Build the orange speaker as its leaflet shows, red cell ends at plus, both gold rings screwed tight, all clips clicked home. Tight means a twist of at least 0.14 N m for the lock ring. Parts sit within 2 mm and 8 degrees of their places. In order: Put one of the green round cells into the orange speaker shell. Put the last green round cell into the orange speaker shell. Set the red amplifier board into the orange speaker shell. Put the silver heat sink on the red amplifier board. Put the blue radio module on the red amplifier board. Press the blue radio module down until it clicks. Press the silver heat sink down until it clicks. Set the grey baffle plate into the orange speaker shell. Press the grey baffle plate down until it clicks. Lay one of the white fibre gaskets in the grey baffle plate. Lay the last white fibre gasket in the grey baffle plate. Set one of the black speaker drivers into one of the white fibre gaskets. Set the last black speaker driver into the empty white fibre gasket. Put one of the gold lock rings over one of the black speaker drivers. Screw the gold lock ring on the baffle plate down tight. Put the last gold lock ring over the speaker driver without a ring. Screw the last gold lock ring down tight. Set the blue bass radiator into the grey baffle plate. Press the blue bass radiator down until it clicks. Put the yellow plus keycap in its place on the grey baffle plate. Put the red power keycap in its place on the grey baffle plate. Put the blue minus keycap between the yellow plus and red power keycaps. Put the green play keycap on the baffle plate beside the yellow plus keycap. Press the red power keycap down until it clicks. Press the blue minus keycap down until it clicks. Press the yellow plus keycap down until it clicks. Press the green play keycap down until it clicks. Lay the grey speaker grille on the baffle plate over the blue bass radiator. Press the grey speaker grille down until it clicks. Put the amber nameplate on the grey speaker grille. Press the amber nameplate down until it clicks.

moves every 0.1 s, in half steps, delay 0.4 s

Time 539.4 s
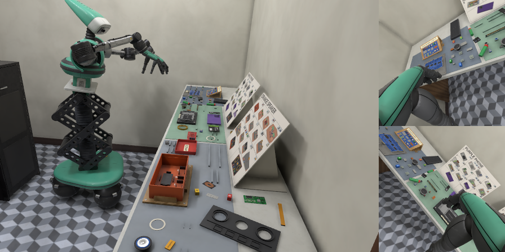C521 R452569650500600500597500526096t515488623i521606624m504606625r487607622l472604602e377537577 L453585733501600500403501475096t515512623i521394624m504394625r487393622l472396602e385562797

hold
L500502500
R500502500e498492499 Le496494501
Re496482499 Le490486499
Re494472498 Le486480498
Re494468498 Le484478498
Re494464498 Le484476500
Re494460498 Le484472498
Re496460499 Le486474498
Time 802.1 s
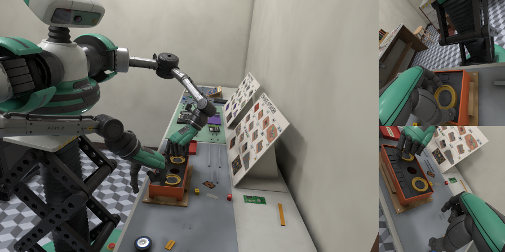C521 R485602400501600500587499550041t515508625i515584626m506543574r490540566l479539560e396535339 L501618466499600500587500550034t520486625i515419625m506456564r490459557l479459551e483543542

Lt498503500i500498500
L500500500t498503500i500499500
L500486500t498503500
L500470500t498503500
L500454500t498501500m500500504r500500502l500500502
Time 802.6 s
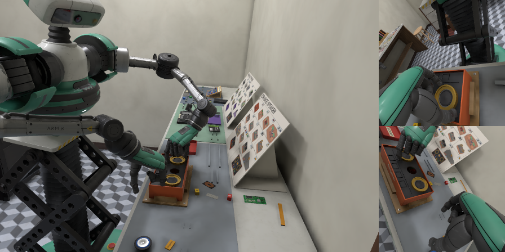C521 R485602400501600500587499550041t515508625i515584626m506543574r490540566l479539560e396535339 L501618466499600500587500549038t521489625i515415626m506456564r491459558l478460552e484543542

L500448500t497500500m500500506l501502503
L498464499m500500506r500501506l501501505
Lt498499500m500500505e500488500
Lm500500504r499501504
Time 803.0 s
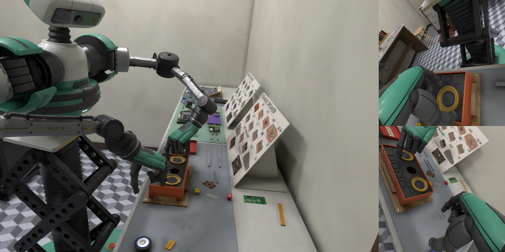C521 R485602400500600500587499550041t515508625i515584626m506543574r490540566l479539560e396535339 L501614466499600500587501549042t519492625i515415626m506456565r491459558l478460553e483542542

Ll500500502
Lt499500500r500500502
hold
Ri500501500 Ll500500501
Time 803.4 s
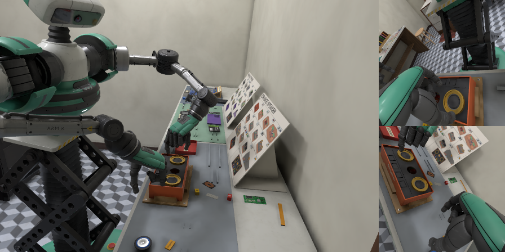C521 R485602400501600500587499550041t515508625i515584626m506543574r490540566l479539560e396535339 L501608466499600500587500549041t516492625i515415626m506457572r491460564l479461557e483539544

Rt500496500i500506500
Rt500489500i500513500
Rt500483499i501518499
Rt500483498i501515498
hold
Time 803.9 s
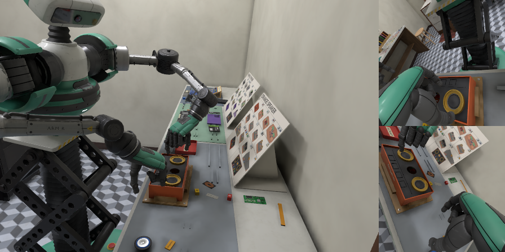C521 R485602400501600500587499550041t515508625i515585626m506543574r490540566l479539560e396535339 L501608466499600500587501549041t515491625i515415626m506457574r490460566l479461559e483538543

hold
hold
hold
R499514481500496500500t500510501i500495501 L502496523500468500500
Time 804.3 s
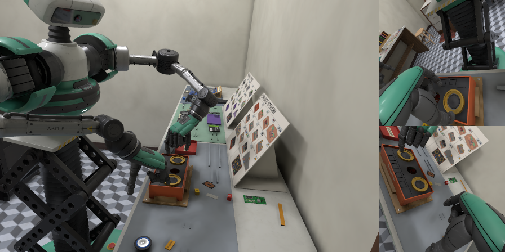C521 R485602400501600500587499550068t515491624i515604624m506543574r490540566l479539560e396535339 L501608466499600500587501549041t515491625i515415626m506457574r490460566l479461560e483538543

R498530462500492500500t500515501i500490501 L504492547500436500500
R497542449500488500500t500515499i500489501 L504490561500420500500e448482608
R496546445500486500500t500512493i500487496 L502488561500420500500e439478602
R497546443500486500500t500512485i499486488 L503490557500420500500e434482592
R498542446500488500500t500510485i500487483 L504490555500420500500
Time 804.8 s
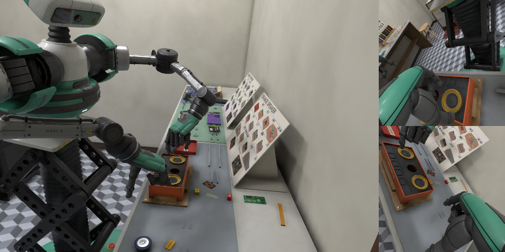C521 R485604397500600501586499552065t515493624i516602625m506543574r490540566l479539560e396535339 L501608469499600500579500562041t515491625i515415626m506457574r490460566l479461560e482538547

R496538453500488500500t501512498i501489497m500500499r500500499l500500499 L503490557502420501500
R496534462500490500500t500500499i500501499m500500501r500500501l500501500 L503492559502422501500
R498528470498492499500t500501499i500498499 L503492557500422500500
R499524479t500511493i502487492m500500498r500500499l500500499 L503492557500420500500
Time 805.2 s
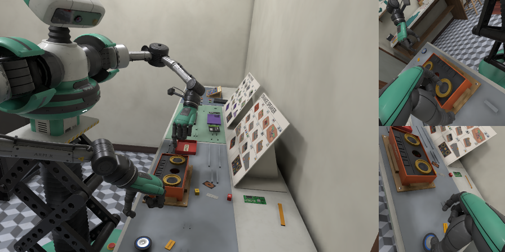C521 R484613386500600501580499559037t515512614i515583618m506543574r490540566l479539560e393537339 L502606481500600500531500595041t515491625i515415626m506457574r490460566l479461560e470534568

R499514487500498500500t502524491i504475488r500500497l501500497 L503490557502420501500
Rt500497498i500504497m500500501r499500500l500499500 L502490552502426501500
Ri498513501m500500502r500500501l500500501 L502494532500454500500
Rr500500502 L503498511500482500500
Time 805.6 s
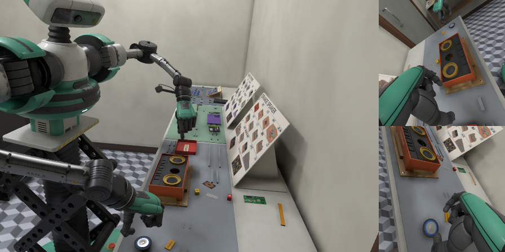C521 R484620378500600501576499565030t516516610i516578612m506543574r490540566l479539559e393538339 L503604493500600500475500597041t515491625i515415626m506457574r490460566l479461560e454533582

hold
hold
L500500500
hold
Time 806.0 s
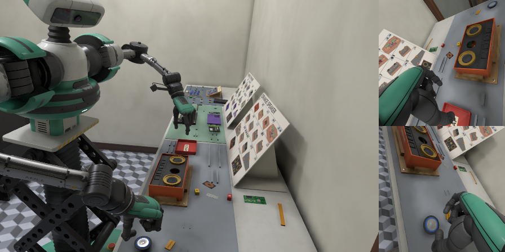C521 R484621377500600501576499565026t516519607i516576608m506543574r490540565l478539559e394538339 L503602502501600499437501578041t515491625i515415626m506457574r490460566l479461560e441535589

L498500501
hold
L498500501
hold
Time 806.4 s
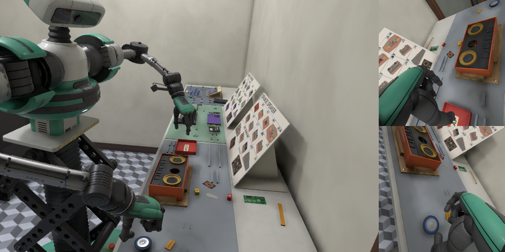C521 R484621377500600501576499565031t516515608i516579608m506543574r490540566l478539559e394538339 L504603502500600500437500578041t515491625i515415626m506457574r490460566l479461560e442535589

L500500500
hold
R499514502
R501540504500498500500
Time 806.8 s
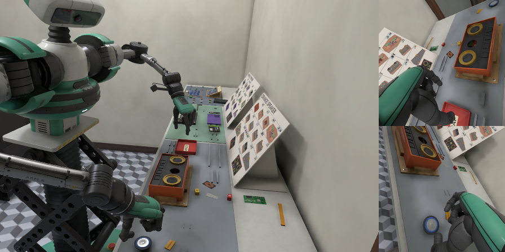C521 R484621377500600501576499565031t516515608i516579608m506543574r490540566l478539559e393538339 L503603502500600500437500578041t515491625i515415626m506457574r490460566l479461560e441536589

R501554504
R499550502
R499534502498500499500
R498516501
hold
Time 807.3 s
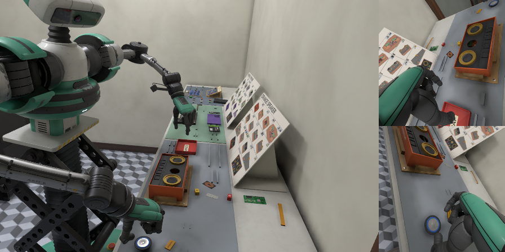C521 R484625378500600501576499565031t516515608i516579608m506543574r490540566l478539559e396539339 L503603502500600500437500578041t515491625i515415626m506457574r490460566l479461560e441536589

hold
hold
Rt501504499i501495499
hold
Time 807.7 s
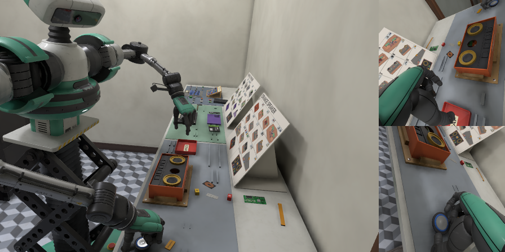C521 R484633378500600500575500566031t516515608i516579608m506543574r490540566l478539559e399540340 L504603502500600500437500578041t515491625i515415626m506457574r490460566l479461560e441536589

hold
Rt500505499i500495500
Rt500504500
Rt500500499i500499500
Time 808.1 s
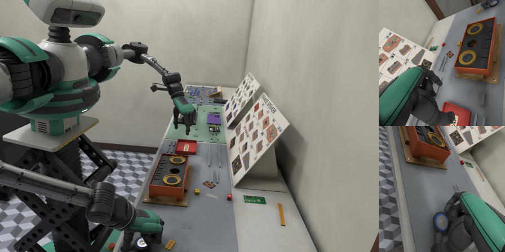C521 R484633378500600500576500565028t516517607i516576608m506543574r490540566l478539559e399540340 L503603502500600500437500578041t515491625i515415626m506457574r490460566l479461560e441536589

Rt500503499i501497498m500500498r500500499l501500499
Rt500505498i501494497m500500497r500500497l501500497
R500496500t500506499i501494498m500500497
R500490500m500500497r500500497
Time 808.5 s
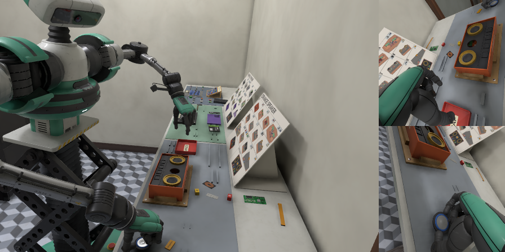C521 R484633378500600500576500565025t516519607i516574608m506543574r490540566l478539559e399540340 L503603502500600500437500578041t515491625i515415626m506457574r490460566l479461560e441536589

R502478501m500500497r500500497l501500498
R500464500m500500497l501501498
R500456500t500506498m500500497r500500497l500501498
R500454500m500500497r500500497l500500498
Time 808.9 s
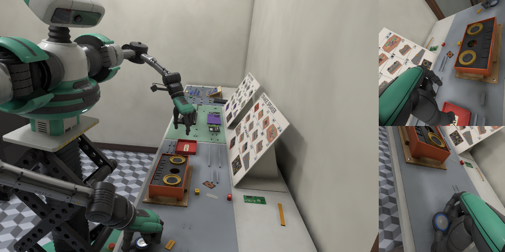C521 R484632378500600500576500565025t516519607i517574607m506543571r490540563l479539557e399540340 L503603502500600500437500578041t515491625i515415626m506457574r490460566l479461560e441536589

R500464500
Ri501493498m500500497r500501497l500501498
R500496500
hold
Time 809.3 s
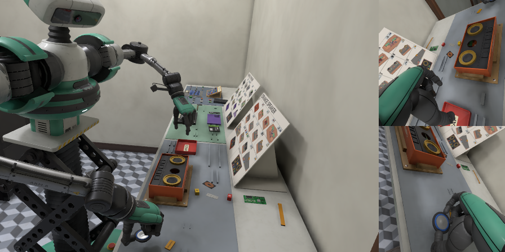C521 R484625378501600500576500565024t516519607i517574608m506544568r490540560l479540554e396539339 L503603502500600500437500578041t515491625i515415626m506457574r490460566l479461560e441536589

Rm500501498r499501499l500501499
R500478500
R500438500
R501404504r500502499
R501390513
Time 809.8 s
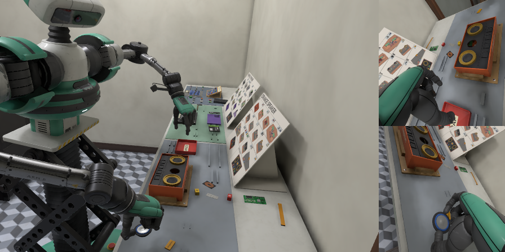C521 R484621378500600500576500566024t516519607i517574608m506544564r490541557l479541552e394538339 L503603502500600500437500578041t515491625i515415626m506457574r490460566l479461560e441536589

R506404537
R515434573502498501500
R523466604
R527488615500498500500e581476501
